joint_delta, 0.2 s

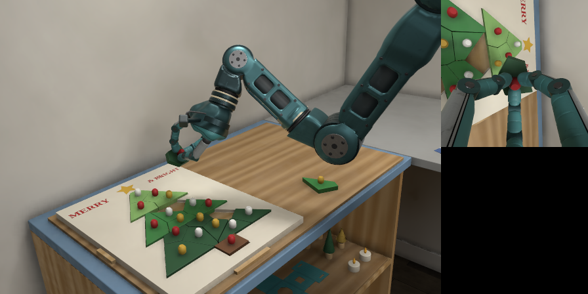R joints -24 22 109 34 -113 55, 518 259 162, 62 30 -73, 75 -50 43, 10, tips 0 -13 152, 12 7 152, -12 7 151. Torso joints 682. Base. Camera -279 785 566, 72 -58 -39, -64 -76 -6

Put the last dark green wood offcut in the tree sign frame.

R495490497582502757490t500512494i484490490m515491491 B500500500
